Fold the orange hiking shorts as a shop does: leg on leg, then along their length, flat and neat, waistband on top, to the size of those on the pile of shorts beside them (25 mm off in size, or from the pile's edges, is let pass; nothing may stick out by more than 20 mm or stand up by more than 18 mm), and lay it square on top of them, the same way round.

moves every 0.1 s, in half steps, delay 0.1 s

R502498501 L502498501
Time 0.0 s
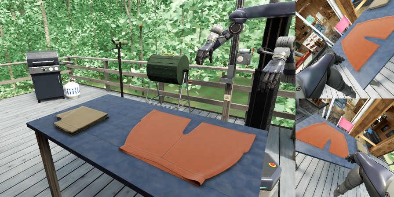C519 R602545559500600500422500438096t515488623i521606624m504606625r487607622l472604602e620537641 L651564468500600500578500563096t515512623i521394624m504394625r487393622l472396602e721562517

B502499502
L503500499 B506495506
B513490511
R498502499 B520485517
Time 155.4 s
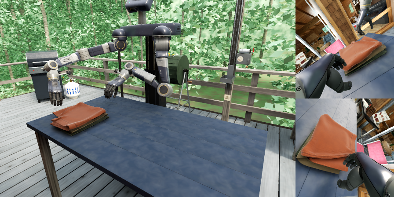C519 R353599527483598508555517418052t515513624i521580625m504581625r488581622l472583610e375531612 L438595538476596484559527576052t515486624i521420625m504420625r487419622l472418609e530585534

Le466462432
Le464458435
Le470464451
hold
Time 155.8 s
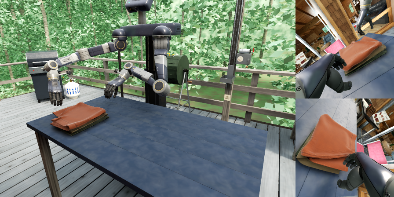C519 R353599527482598508555517418052t515513624i521580625m504581625r488581622l472583610e375531612 L438595538476596484560527576052t515486624i521420625m504420625r487419622l472418609e524577518

hold
hold
R503498502500498500500 L494498494
R502498504 L489498488500502500500t500499500r500501500l500501500
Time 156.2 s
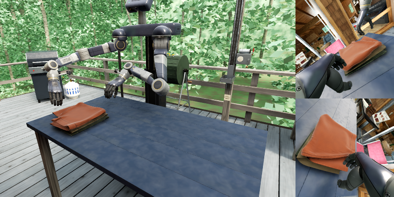C519 R353599527482598508556517419052t515513624i521580625m504581625r488581622l472583610e375531612 L438595538476596485560527576052t515486624i521420625m504420625r487419622l472418609e522575516

R504498505500498500500 L487500484i500501500m500501500
R506498506500498500500 L483500482497504501500i499500500r500502500l500502500
R507500504498498499500 L480498479497504501500t501495500i499503500m500502500e496488485
R506500506499496497500 L478500478499504502500t500498500i500503500m500503500r500502500l500502500e496486485
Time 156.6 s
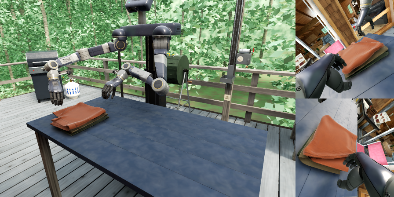C519 R353599528483598508557516420052t515513624i521580625m504581625r488581622l472583610e375531613 L434595534476596484561528574050t515486624i521420625m504420625r487421622l472419609e522574515

R506498506499496497500 L477500477499504502500t501493500i500503500
R506498506 L476500474497504501500t500499500i500502500m500502500r500502500l500502500
R506500506499498497500 L473498475497506501500t500495500i500503500m500502500
R506500509499496497500 L472498474499506502500t500501500i500502500m500502500r500502500l500502500
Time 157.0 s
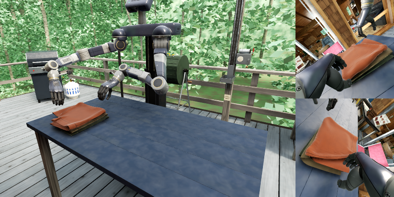C519 R354599529484599507559515421052t515513624i521580625m504581625r488581622l472583610e375532614 L428595529475596484564529572042t515481624i521424625m504423625r487423622l472421609e521572512

R507500507499496497500 L470498470499506502500t500496500i500502500r500502500
R506500506497496498500 L468500469497506501500t500500501i500502500m500502500r500503500l500503500e491482482
R506500506497496498500 L467498466497506501500t500495500i500503500e486480481
R507500507499496497500 L466498465499506502500t500499500m500503500r500503500l500503500e488482485
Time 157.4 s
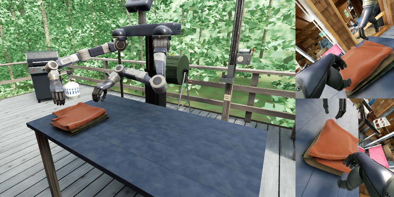C519 R355600531486599505562512423052t515513624i521580625m504581625r488581622l472583610e375533615 L420595522475595484567530568038t515479624i521426625m504426625r488425622l472424609e519569509

R507500507499494497500 L465500467497506501500t500494499i500503500e488482485
R507502507499494497500 L465498467496506502500t499500500m500503500r500503500l500502500e486482486
R506504506498496496500 L463498465496508502500t500496500m500501500
R506502506498496496500 L462500463497508501500t500500501i500502500m500503500r500503500l500503500
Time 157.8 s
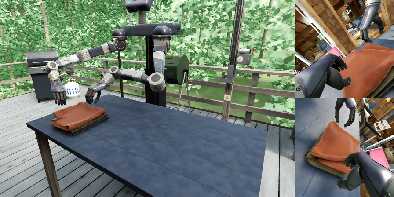C519 R356601532489599504565510425052t515513624i521580625m504581625r488581622l472583610e375534616 L412595514473595483570531564031t515475624i521430625m504429625r488428622l472426609e516565505

R504502508499496497500 L462500463499506502500t500495499i500503499m500502499
R506502506499496497500 L461500464498506503500t500499500i500503500m500503500r500503500l501503500
R506502506498496496500 L460502463496508502500t500494499i500502500m500501500e477476487
R505502503498494496500 L458504462497508501500t500500501m500502501r500503500l500503500
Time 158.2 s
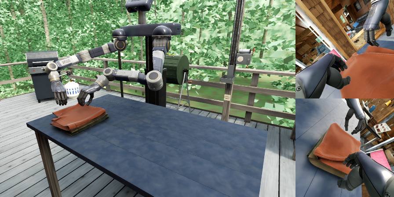C519 R357602533491600502568507427052t515513624i521580625m504581625r488581622l472583610e375535616 L403596505472594483573533560025t515472624i521433625m504431625r488432622l472429609e512561503

R504504505 L459504460497506501500t500496499i500501500m500501500
R505504503501496498500 L458506462496506502500t501489497i500506499m500504499r500503500l500503500
R505504503 L460508463496508502500t500499499i501500500m500501499
R505506503 L463508465496508502500t500494498i500503499m500503499r500502500l500503500e473480497
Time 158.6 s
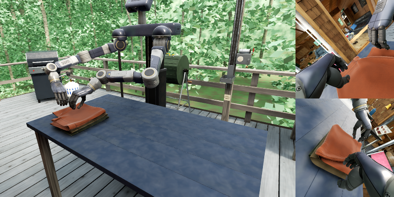C519 R357603533493600502570506429052t515513624i521580625m504581625r488581622l472583610e375536615 L393598496471594482576534555014t516465623i521436625m504434625r488435622l472432609e506557502

R505508503 L466508468496506502500t499505502i500501501m500502501l500502500e472480498
R505508503 L470510470499506502500t500499500i500502500m500501500r500502500l500502500
R503510502 L472510474499506502500t501488496i500507498m500503499
R503510502 L475512476497506501500t500501501i500501500m500501500r500502500l500502500
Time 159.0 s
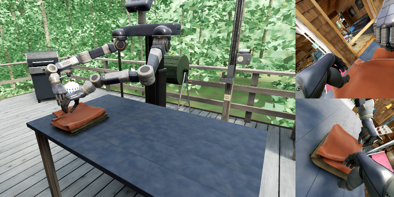C519 R358605534493600502571506429052t515513624i521580625m504581625r488581622l472583610e376537615 L385600489469594482579535550014t515466623i521437625m504436625r488437622l472435609e501553501

R503508502 L478512478497504501500t500496499i500503499m500502499
R503508502 L481512482496504502500t499508503i500498502m500501501r500501500
R503508502 L486514486t500497499i500501500m500501500
R503508502 L491516489500502500500t502486495i499507498m500504499
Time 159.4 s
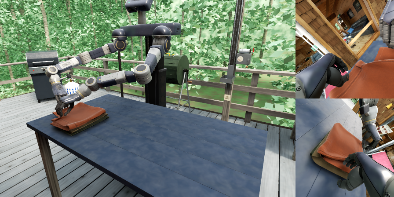C519 R358607534493600502571506429052t515513624i521580625m504581625r488581622l472583610e376539615 L379603484468593481581537546010t515463623i521440625m504438625r488438622l472436609e496551503

R504508501 L494520491t500501500i500501500m499500500
R504506501 L494522491t500497499i500503499m500501499
R503504502 L494522494t499512504i501496502m500499502
R503504502 L498520496i500497501m500500501
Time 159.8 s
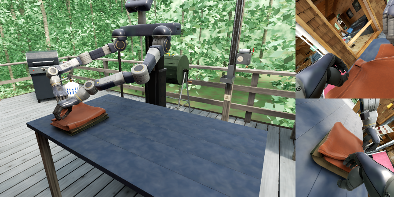C519 R358609534493600502571506429052t515513624i521580625m504581625r488581622l472583610e377540615 L377608482468593482581536546003t516459622i521443624m504439624r488438622l472437609e492551505

L501510498
Lt500503501
hold
hold
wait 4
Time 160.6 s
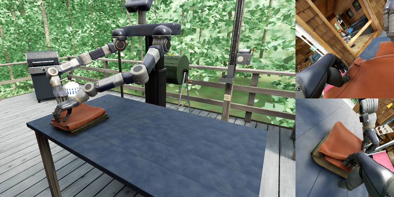C519 R358610534493600502571506429052t515513624i521580625m504581625r488581622l472583610e377540615 L377610481468593482581537546013t515468625i521440625m504439625r488438622l472437609e491552506

L502498501
R503502502 L502500501
R503506502 L502502501
R502508501 L503502499
R503506499 L503502499
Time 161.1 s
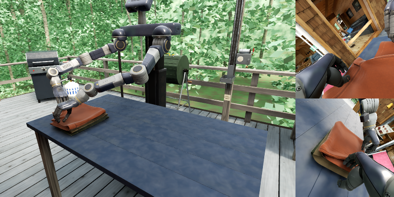C519 R358611535493600502571506429052t515513624i521580625m504581625r488581622l472583610e377541615 L377611481468593482581537546013t515468625i521440625m504439625r488438622l472437609e491552506

L502502501
R503500502 L502500501
R502500501
R502502501 L502500501
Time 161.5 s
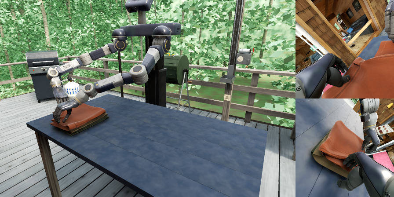C519 R358612535493600502571506429052t515513624i521580625m504581625r488581622l472583610e377541614 L376611481468593482581537546013t515468625i521440625m504439625r488438622l472437609e490553507

hold
R502502501
Lt500499499
L502500501
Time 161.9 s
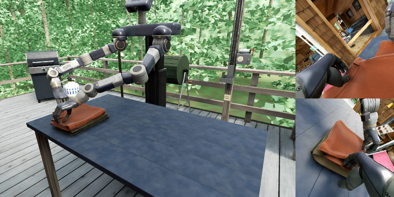C519 R358613534494600502571506429052t515513624i521580625m504581625r488581622l472583610e378542614 L376611481468593482581537546013t515468625i521440625m504439625r488438622l472437609e490553507

hold
R502502501 L502500501
Rm500499500 L503500499
Lt500500501
L502500501
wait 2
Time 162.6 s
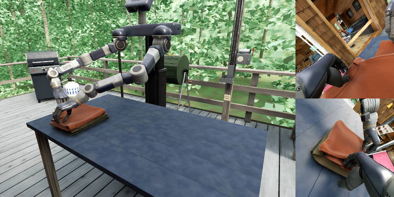C519 R358613534494600502571506429052t515513624i521580625m504581625r488581622l472583610e378542614 L376612481468593482581537546012t515467624i521440625m504439625r488438622l472437609e490553507

Ri499500501 L503500499
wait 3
Lt499501500
R503502502i500500499
R502502504500502500500
R503500507
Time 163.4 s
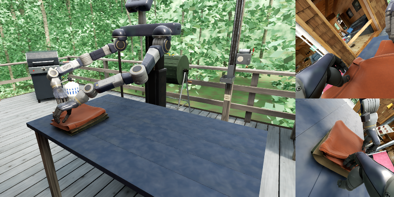C519 R358613535494600501571505429052t515513624i521580626m504580625r488581622l472583610e378542614 L376612481468593482581537546012t515467625i521440625m504439625r488438622l472437609e490553507

R502500508
R502502508501502503500
R504502508 Lt500501499
R503502509500504500500i501499500
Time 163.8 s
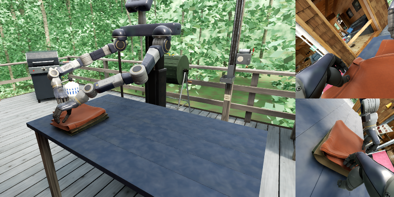C519 R358613536493600501569505428052t515513624i520581625m504581625r488581622l472583610e377542616 L376612481468593482581537546013t515467625i521440625m504439625r488438622l472437609e490553507

R502500511
R503502509
R503502509502502501500 Lt499500501
R503500509
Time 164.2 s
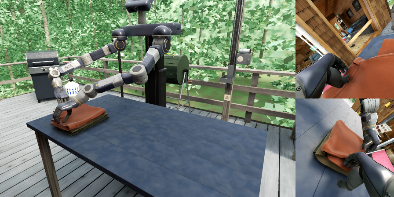C519 R358613537494600501568505427052t515513624i521581625m504581625r488581622l472583610e377543619 L376612481468593482581537546013t515468624i521440625m504439625r488438622l472437609e490553507

R503502509502502501500m500498499
R503502509500502500500
R503500509500502500500
R502500508i500498500m500499500
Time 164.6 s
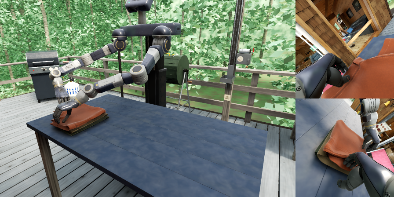C519 R358613539493600501567505426052t515513624i521581625m504579625r488581622l472583610e377543621 L376612481468593482581537546012t515467624i521440625m504439625r488438622l472437609e490553507

R503502507502502501500m500500501
R503502507
R503500507500502500500i500497501
R503500507i501497501
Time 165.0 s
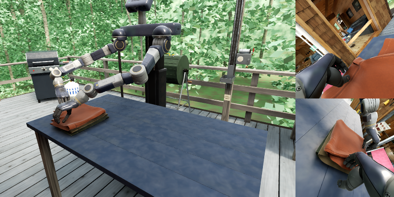C519 R358613540493600501566505425052t515513624i521582625m504580625r488581622l472583610e377543623 L376612481468593482581537546012t515467624i521440625m504439625r488438622l472437609e490553507

Lt499501500
Ri501496500m500501500
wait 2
R502498501t500499500m500501500r500501500l500501500
R502500501i501497499
R502500504t500498500i501498499m500502500r500502500l500502500
R502498504502500501500i501499499
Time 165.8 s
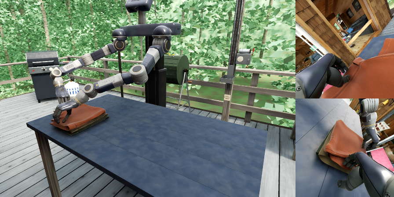C519 R358613540494600501565505424052t515513624i521580626m504581625r488581622l472584610e377544624 L376612481468593482581537546013t515467624i521440625m504439625r488438622l472437609e490553507

R502496501t500498500i500502500m500503500r500502500l501502500
R503492499
R503488499t500498500i500504500m500503500r500502500l500501500
R502484501i500503500m500501500
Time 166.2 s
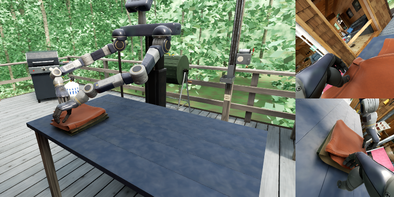C519 R358613541493600502565506424056t515511624i522581625m504583625r487583622l473586609e377543624 L376612481468593482581537546013t515467624i521440625m504439625r488438622l472437609e490553507

R502480504t500498500i500503500m500501500r500502500l500501500
R504474505
R506474506t500498500i499502500m500501500l500502500
R506476506
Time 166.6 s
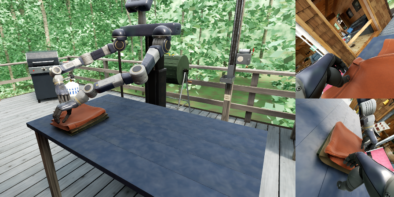C519 R358609542493600502565506424060t514509624i522584625m504585625r487585622l472587609e376542626 L376612481468593482581537546013t515467624i521440625m504439625r488438622l472437609e490553507

R510480507
R513484509
R515486513
R520486513e496490514
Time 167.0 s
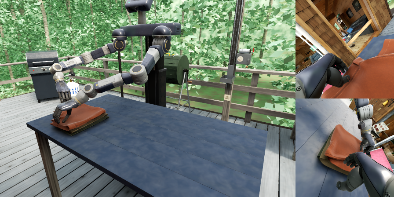C519 R359604543493600502565506424062t514508624i521585625m504585625r487586622l472589609e376541629 L376612481468593482581537546013t515467624i521440625m504439625r488438622l472437609e490553507

R522488515503500499500
R524488514
R526490515 Lt500500501
R526492515
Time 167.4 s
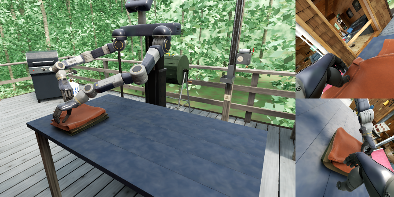C519 R364602546493600503565506424062t514508624i521585625m504585625r487586622l472589609e375539633 L376612481468593482581537546013t515467624i521440625m504439625r488438622l472437609e490553507

R525494517
R524496514 Lt500501500
R521498512
R518498509 Lt500501499
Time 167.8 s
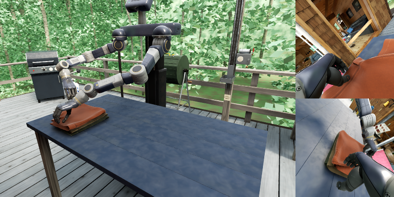C519 R369601550493600503565506424062t514508624i521585625m504586625r487586622l472589609e376539639 L376612481468593482581537546012t515467625i521440625m504439625r488438622l472437609e490553507

R514498507
hold
hold
hold
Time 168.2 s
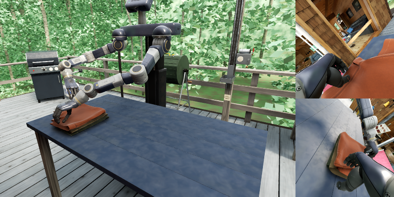C519 R371601551494600503565506424062t514508624i521585625m504586625r487586622l472589609e376540641 L376612481468593482581537546013t515467624i521440625m504439625r488438622l472437609e490553507

R504500501
R506500502
R508502503
R511504502
R511506502
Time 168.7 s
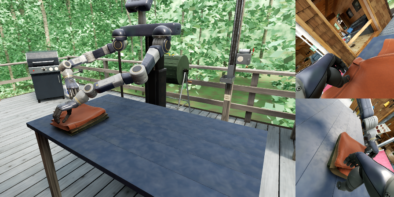C519 R372601552494600503565506424062t514508624i521585625m504586625r487586622l472589609e376540641 L376612481468593482581537546013t515467624i521440625m504439625r488438622l472437609e490553507

R511508502498500499500 Lt500500501
R511508502e500500500
R509508501
R506506502
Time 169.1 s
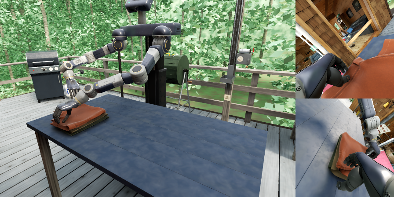C519 R374603552494600502565505424062t514508624i521585625m504586625r487586622l472589609e377541642 L376612481468593482581537546012t515467625i521440625m504439625r488438622l472437609e490553507

R508508503 Lt500501500
R505510503
R503510502
R503510502
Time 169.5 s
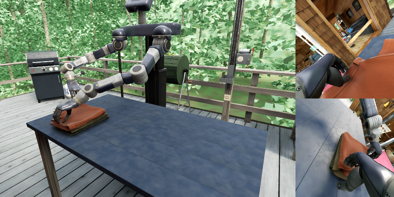C519 R374606553494600502565505424062t514508624i521585625m504586625r487586622l472589609e377542643 L376612481468593482581537546013t515467625i521440625m504439625r488438622l472437609e490553507

R505510503
R503510502
R503508502
R504508501
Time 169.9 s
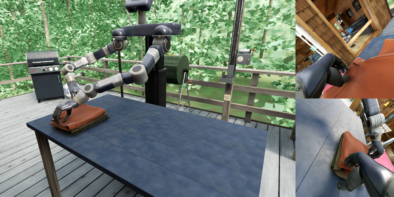C519 R375608553494600502565505424062t514508624i521585625m504586625r487586622l472589609e378543643 L376612481468593482581537546013t515467625i521440625m504439625r488438622l472437609e490553507

R503506499
R503504499
hold
hold
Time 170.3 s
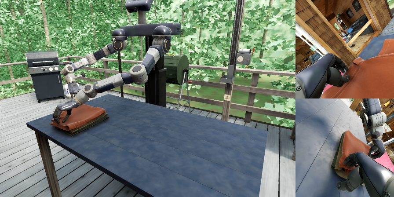C519 R375610553494600502565505424062t514508624i521585625m504586625r487586622l472589609e378544643 L376612481468593482581537546013t515467625i521440625m504439625r488438622l472437609e490553507

Lt500501500
hold
R502502501
R502506501
R502508501
R503506499
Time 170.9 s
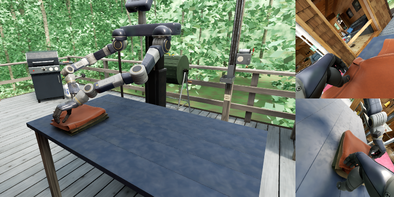C519 R375611553494600502565505424062t514508624i521585625m504586625r487586622l472589609e379545643 L376612481468593482581537546013t515467624i521440625m504439625r488438622l472437609e490553507

R503504499
R502504501
R502504501i501500500
R500504500
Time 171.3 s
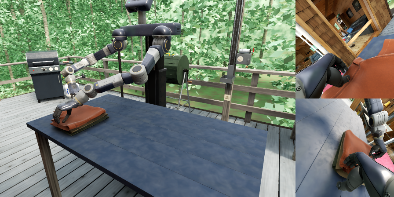C519 R375612553494600502565505424062t514508624i521585625m504585625r487586622l472589609e379546643 L376612481468593482581537546013t515467624i521440625m504439625r488438622l472437609e490553507

R500504500
R502506501i500500501 Lt499501500
R502506501
R502506501
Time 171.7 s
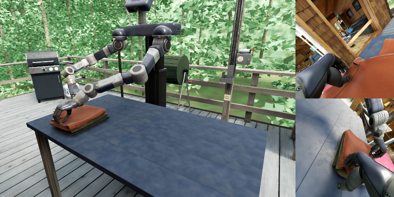C519 R375612553495600502565505424062t514508624i521585625m504585625r487586622l472589609e379546642 L376612481468593482581537546013t515467624i521440625m504439625r488438622l472437609e490553507

R502508501i500501500
hold
Rm501501501 Lt500501500
hold
Ri499501500
hold
Rm500501500
R502500501500500500500t501499500i499503500m500503500r500502500l500501500
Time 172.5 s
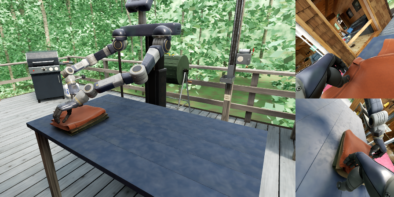C519 R375612553495600501565504424062t514508624i521585626m504585625r487586622l472589609e379546643 L376612481468593482581537546013t515467624i521440625m504439625r488438622l472437609e490553507

R502500501502500501500i499504499
R502498501t500497500i500505499m500505500r500503500l500502499
R503492499i500505500
R503486499t500498500m500504500
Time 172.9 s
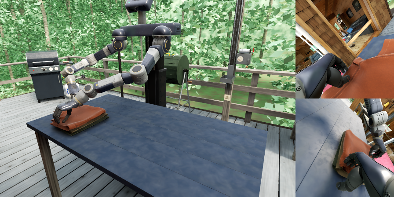C519 R374612553495600501565504424067t515506624i521589625m504588625r487588622l473588610e379546643 L376612481468593482581537546013t515467624i521440625m504439625r488438622l472437609e490553507

R502482501 Lt500501501
R502482501i500498500m500499500
R502482501
R503482499i500497500m500498500
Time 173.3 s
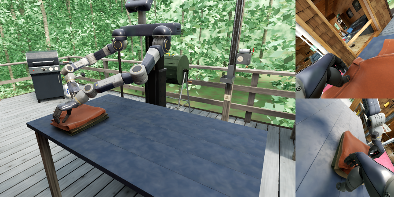C519 R374608553495600502565505424070t515505624i521591625m504590625r487589622l473587610e379545643 L376612481468593482581537546013t515467625i521440625m504439625r488438622l472437609e490553507

R503484499
R503486499
R502488501
R502490501
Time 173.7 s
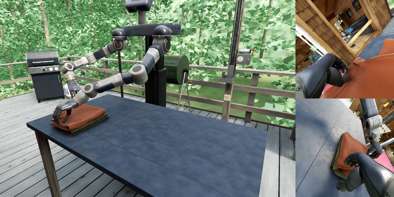C519 R374605553494600502565505424069t515505624i521589625m504589625r487589622l473587610e378544644 L376612481468593482581537546013t515467625i521440625m504439625r488438622l472437609e490553507

hold
hold
Lt499501500
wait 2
L503498499i500499500
L503496499t500502499i500498500m500499500r500499500l500499500
L503494499
